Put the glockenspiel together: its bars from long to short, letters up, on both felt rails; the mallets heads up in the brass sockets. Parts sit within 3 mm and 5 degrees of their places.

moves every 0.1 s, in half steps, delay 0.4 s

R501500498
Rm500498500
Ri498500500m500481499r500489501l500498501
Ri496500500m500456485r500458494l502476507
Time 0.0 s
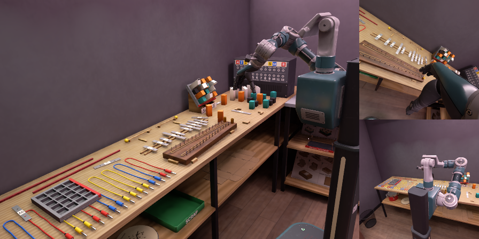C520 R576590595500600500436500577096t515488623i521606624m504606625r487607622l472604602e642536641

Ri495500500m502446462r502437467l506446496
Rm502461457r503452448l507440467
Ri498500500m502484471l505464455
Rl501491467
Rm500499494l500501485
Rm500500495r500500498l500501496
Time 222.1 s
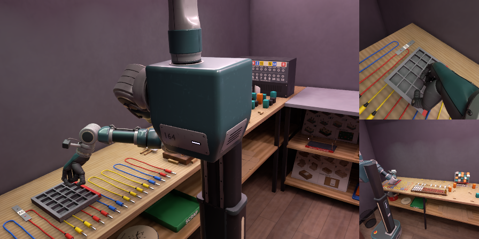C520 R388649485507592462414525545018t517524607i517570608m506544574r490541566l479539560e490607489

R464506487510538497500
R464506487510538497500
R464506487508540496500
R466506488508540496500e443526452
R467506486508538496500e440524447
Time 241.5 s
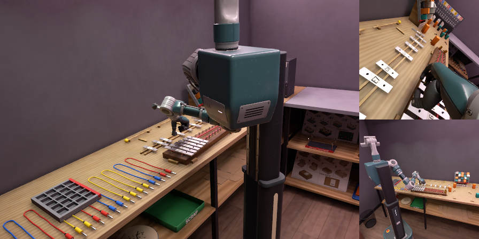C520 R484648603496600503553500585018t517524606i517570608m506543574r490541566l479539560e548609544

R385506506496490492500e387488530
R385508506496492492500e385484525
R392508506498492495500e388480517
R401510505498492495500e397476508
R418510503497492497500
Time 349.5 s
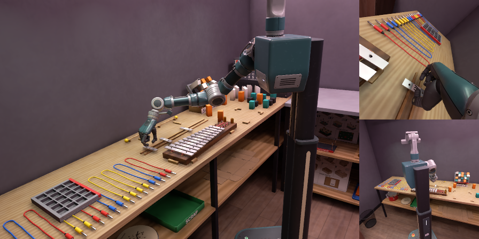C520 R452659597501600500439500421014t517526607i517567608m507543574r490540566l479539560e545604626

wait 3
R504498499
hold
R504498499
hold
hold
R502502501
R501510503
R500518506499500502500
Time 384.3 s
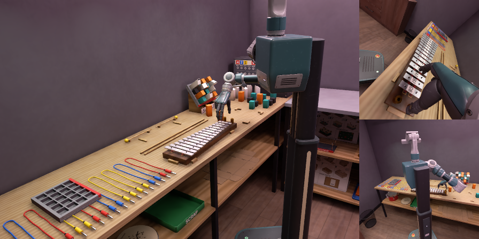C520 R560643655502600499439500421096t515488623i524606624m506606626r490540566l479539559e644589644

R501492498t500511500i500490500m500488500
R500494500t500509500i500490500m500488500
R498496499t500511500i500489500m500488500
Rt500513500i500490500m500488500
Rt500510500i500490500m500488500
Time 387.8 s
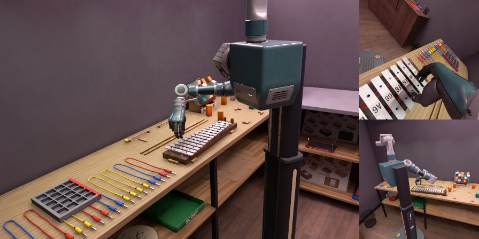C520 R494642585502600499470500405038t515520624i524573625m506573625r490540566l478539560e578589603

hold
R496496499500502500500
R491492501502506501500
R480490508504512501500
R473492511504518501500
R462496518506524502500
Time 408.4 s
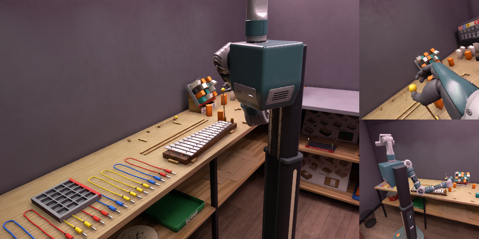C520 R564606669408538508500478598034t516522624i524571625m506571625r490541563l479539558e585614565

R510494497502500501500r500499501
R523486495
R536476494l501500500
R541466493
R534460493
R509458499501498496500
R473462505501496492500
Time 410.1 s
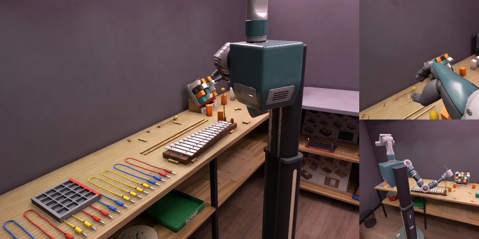C520 R542589675417556497481477595038t515520624i524573625m506573625r490540566l479539559e586605581

R415500516504490484500
R433504510502492488500
R453508507501494492500
R471510503
R487508500503498499500
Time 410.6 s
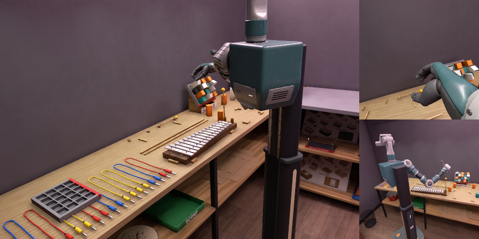C520 R514589681429569488465480591038t515520624i524573625m506573625r490540566l479539559e578598595

hold
hold
hold
B498499500
B494497502
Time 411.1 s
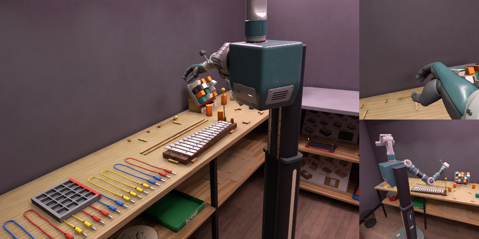C520 R506591683433573486460480589038t515520624i524573625m506573625r490540566l479539559e575597598

B487494504
B479490505
B471487506
B465484508
B459481510
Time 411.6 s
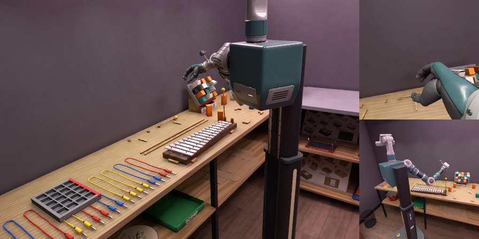C520 R506591684433573486459480589038t515520624i524573625m506573625r490540566l479539559e576597600

B455478512
B450476513
B447475514
B444474514
B442472514
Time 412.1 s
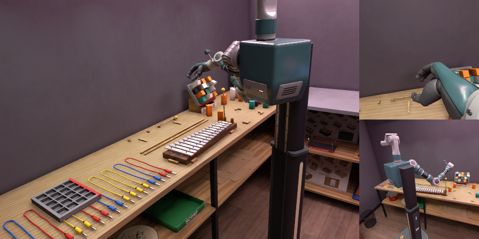C520 R516591699433573483456480588038t515520624i524573625m506573625r490540566l479539559e587597615

B441472514
B441472515
B442472515
B443472515
B446474514
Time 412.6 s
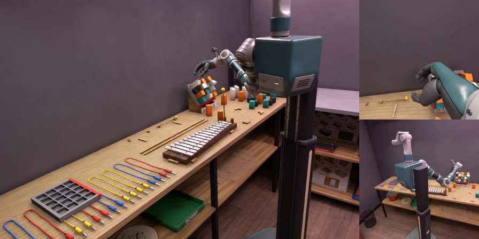C520 R527591719434573480452480586038t515520624i524573625m506573625r490540566l479539559e603597640

B449476513
B453478511
B458480510
B464483509
B470486508
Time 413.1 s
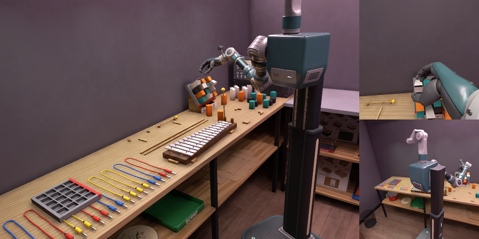C520 R537591740435573477448480583038t515520624i524573625m506573625r490540566l479539559e618597665

B477489506
B484493504
B491496502
hold
hold
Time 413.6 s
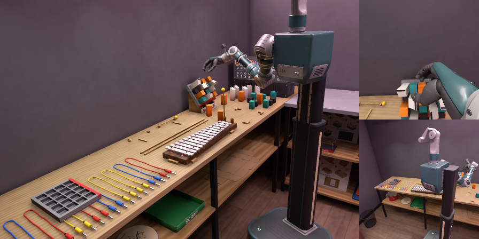C520 R543591753436573475445480581038t515520624i524573625m506573625r490540566l479539559e626597681

hold
hold
hold
R498494495
R489486490501498498500
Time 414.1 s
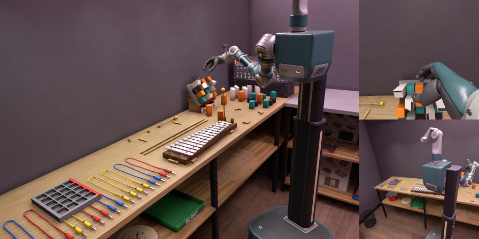C520 R544591755436573475445480581038t515520624i524573625m506573625r490540566l479539559e627597683

R473484480502496494500
R457486472503494491500
R440494461504490489500
R424502451505488485500
R413512445506488483500
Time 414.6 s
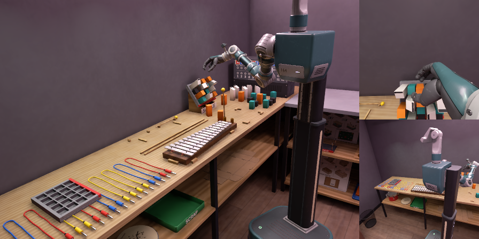C520 R542589753438574474444481580038t515520624i524573625m506573625r490540566l479539559e627596684

R408518442506486483500
R407524439506486483500
R409530440504486482500
R412538443504486482500
R413546445506486483500
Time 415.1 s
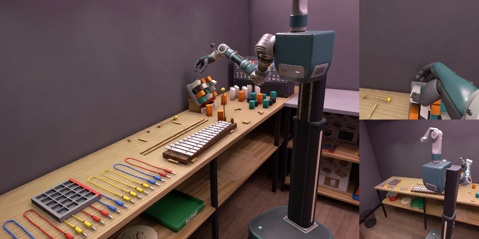C520 R523591742451582472434485573038t515520624i524573625m506573625r490540566l479539559e619593688

R417554447506488483500
R421558448505488485500
R430568452505490487500
R439578457504490489500e452492498
R453590466503492491500
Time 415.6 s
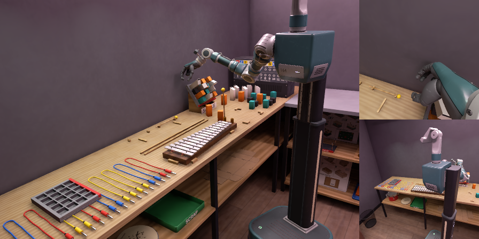C520 R500602728468590471423494564038t515520624i524573625m506573625r490540566l479539559e605589691

R465596475502494494500
R480602484501498496500
R494602492
R501596496
R503584497
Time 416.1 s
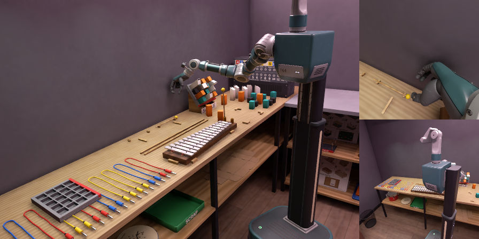C520 R486624718480594471418500557038t515520624i524573625m506573625r490540566l479539559e594589689

R503568497
R503552499
R503534499
R503520497
R503508497
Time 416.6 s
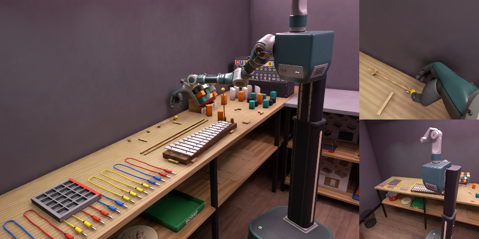C520 R485648717481594472418501557038t515520624i524573625m506573625r490540566l479539559e590595684

hold
hold
hold
hold
hold
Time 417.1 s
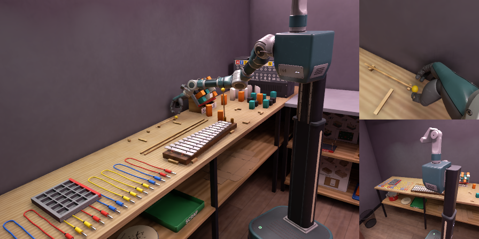C520 R485653717481594472418500557038t515520624i524573625m506573625r490540566l479539559e589597682

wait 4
R503498497
hold
hold
R503498499
hold
R503502499
R501510498500502500500
R501520498500506500500
R501528498502508501500
R501530498502506501500
R503528497500504500500
R501522498
R503518497
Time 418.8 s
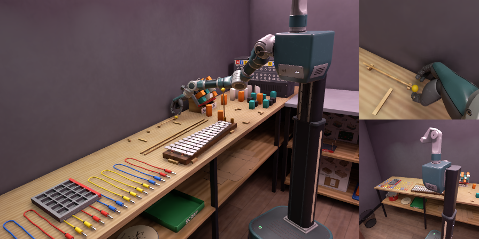C520 R485656718480594472420500559038t515520624i524573625m506573625r490540566l479539559e588598680

R503510499
R503506497
hold
Rm500501501
hold
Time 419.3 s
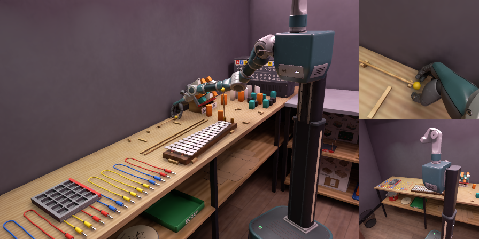C520 R484663718479594473421500561038t515520624i524573625m506573625r490540566l479539559e586599678

hold
Rm500502502
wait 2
R504500495t500505500i500495500m500496501
R504496495
Rt500505500i500495500m500495500
Rt500505500i500495500m500494500
R503498497t500504500i500495500m500494500
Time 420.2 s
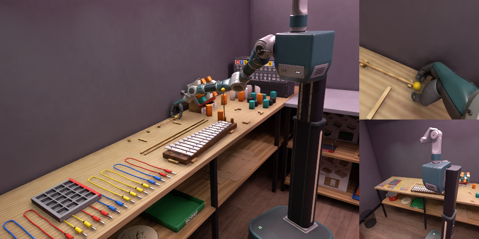C520 R484662718479594474421499561036t515522624i524572625m506572625r490540566l479539559e586599678

Rt500505500i500494500m500494500
Rt500504500i500494500m500494500
Rt500499500i500499500m500494500
Rt500504499i499498499m500498499
Rt501510497i499496498m500498498r500501498l500500498
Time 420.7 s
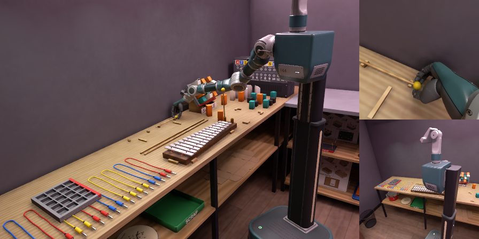C520 R485662718479594473421500561020t515529625i524564626m506563626r490540566l479539559e587599679

Rt501515496i499494498m500497497r500500497
Rt501510498i500496499m500497499r500500497l501500497
R503492499t501508498r500500497
R500484500501500503500t501507498r500500497l501501498
R500470500r500500497l500500498
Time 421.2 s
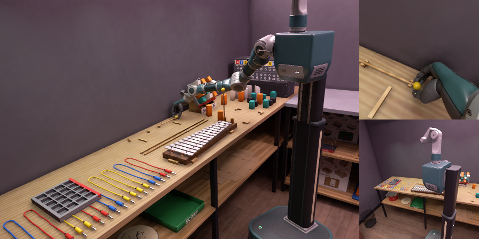C520 R485663718479594473421500561017t515530624i524562625m507561625r490540564l479539558e587599679

R501456498l500500498
R505442491503494503500i499496499m500498499r500501498l500501498
R511436481508486507500
R519438471511478510500t501507499e546494519
R522440463514472514500m499497499r500501499e551494516
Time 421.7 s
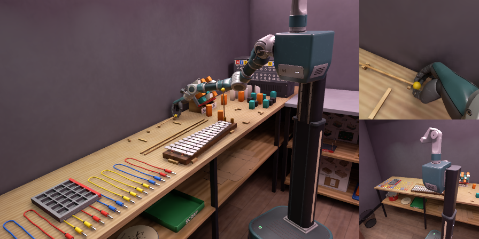C520 R484657718478594473421499561017t515529624i524562625m507561626r490540560l479540554e589598680

R521440459515468516500t501508498m499496498
R524444458515466516500i499495498l500500499
R524446458514466515500t501509497r499501498
R521446459514468515500t501509498l500501498
R521446459515468516500i499495499
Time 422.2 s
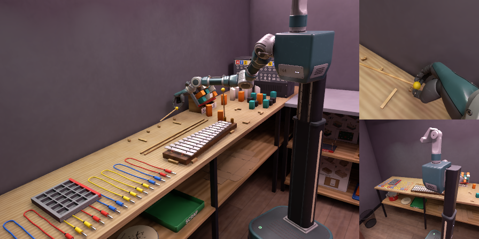C520 R488642711474594479411485543017t515530625i524562626m506561625r490541558l479541553e602597684

R521448459515468516500r500501499
R521448459514468515500
R521448459514468515500
R522450457515466516500
R522450457515466516500
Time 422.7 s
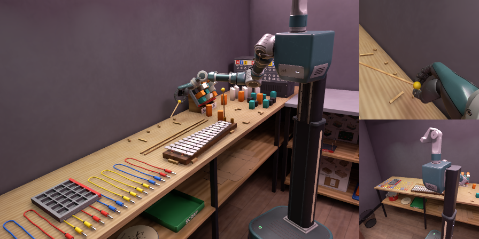C520 R493628701466593483406468513017t515530624i524562625m506561625r490542556l478542551e613596686

R521450459515468516500
R521450459514468515500
R521450459514468515500
R521450459515466516500
R521450459515466516500
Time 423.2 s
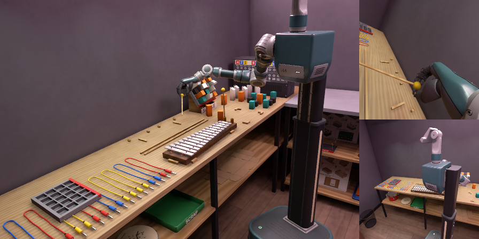C520 R499615690458589485413455480017t515530624i524562626m506561625r490543556l478542551e619596686

R521452459516468514500
R521452459516468514500
R521450459515468516500
R521452459514468515500
R521452459514468515500
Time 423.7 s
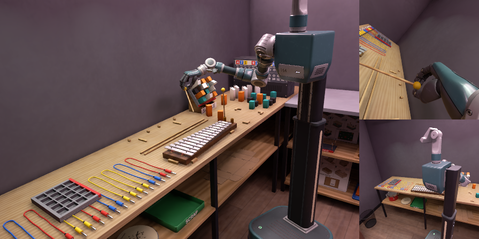C520 R504602680450585483430449450017t515530624i524562626m506561625r490543556l478542551e620596685

R519452458516466514500e485486512
R519452460516466514500e483484513
R521452461515468516500e481486512
R521452461514468515500m500498499
R521454459514468514500
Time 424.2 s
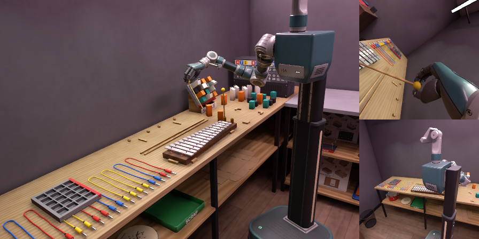C520 R509589670444580480456450426017t515530624i524562626m506561625r490543556l478542551e619594687

R519452458515468516500
R521452459515468516500
R521452459515468516500
R521454461516468514500
R519454460516466514500
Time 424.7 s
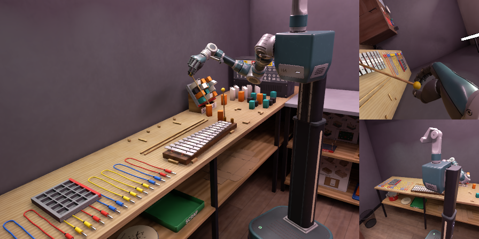C520 R514577660440575473486457411017t515530624i524562626m506561625r490543556l478542551e614591690

R519454460515466516500
R519454458514468515500e464474512
R521454459514468515500e463468514
R521454459515468516500
R521454461515468516500
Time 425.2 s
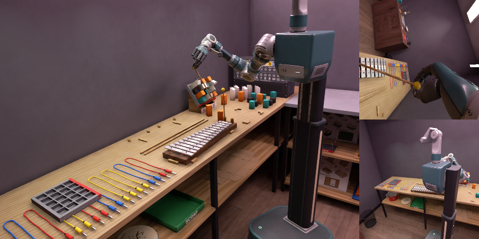C520 R520564649438571466519471406017t515530624i524562626m506561625r490543556l478542551e604586692

R519454460516468514500
R519456460516468514500
R521458459515468516500
R520460463514470515500
R518464466512472513500
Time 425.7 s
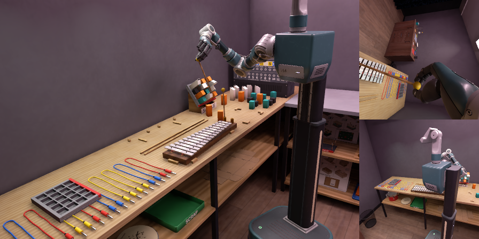C520 R525553639440567458548488413017t515530624i524562626m506561625r490543556l478542551e593578695

R515472471511476510500
R511480476508482507500
R509488482506486506500
R508494488505490504500
R507498492503494503500
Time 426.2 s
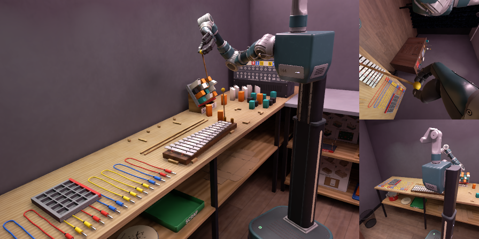C520 R529543630443566451569506428017t515530624i524562626m506561625r490543556l478542551e582568696

R504498495
hold
hold
hold
hold
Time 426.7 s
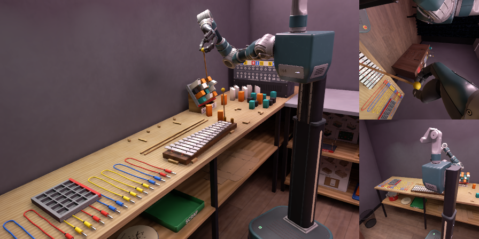C520 R530541627445566449575511434017t515530624i524562626m506561625r490543556l478542551e580565696

hold
R503502499
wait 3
B501501498
B504504490
B508507479
B513511467
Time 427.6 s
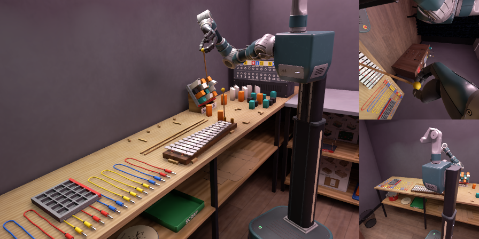C520 R530542627445566449574511434017t515530624i524562626m506561625r490543556l478542551e580566696

B517514457
B521518447
B524520439
B526522432
B528524426
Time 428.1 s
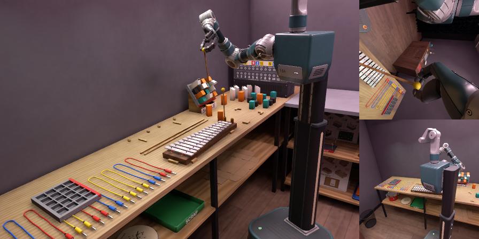C520 R532542631441566453568511428017t515530624i524562626m506561625r490543556l478542551e587566695

Rt500509498i499494498m501498500 B531525422
B532526419
B533526417
B532526417
B532525420
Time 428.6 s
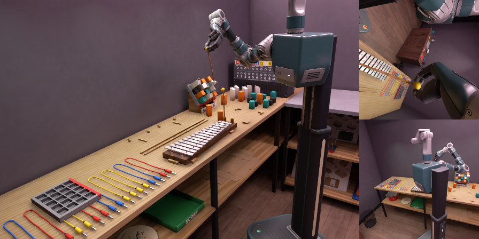C520 R539542641431566470548511413017t515530624i524562626m506562625r490543556l478542551e608566689

B530524424
B528522428
B525520434
Rt503509498m499496499 B522518443
B519516452
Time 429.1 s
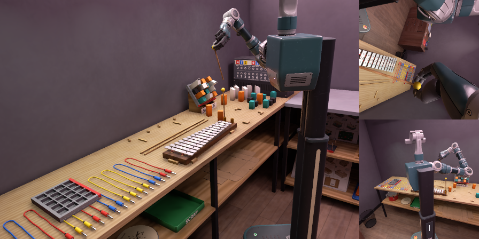C520 R549542650425566491521511403017t514530624i524562625m507562626r490543556l478542551e629566676

B515513462
B510510472
B506506484
hold
hold
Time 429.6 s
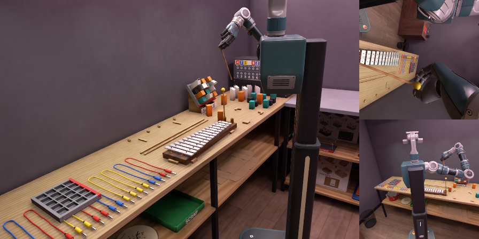C520 R557542655425566506502511401017t515530625i524562625m506561626r490543556l478542551e641566664

hold
hold
hold
hold
hold
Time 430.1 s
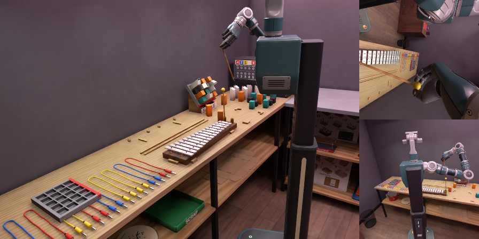C520 R558542656425566508499511401017t515530625i524562625m506561626r490543556l478542551e642566663

hold
R501506498
R501516496
R503532497
R503548497
R505568498
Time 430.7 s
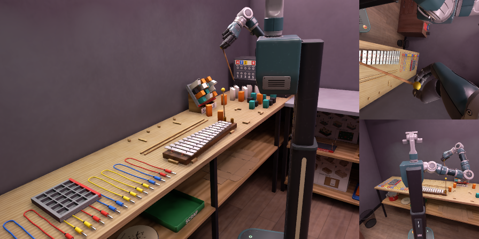C520 R558542655425566508499511401017t515530625i524562625m506561626r490543556l478542551e642566662

R507582498500502500500e532548458
R507594498e537550452
R507602498e536550447
R507606498e530550445
R507604498e526544446
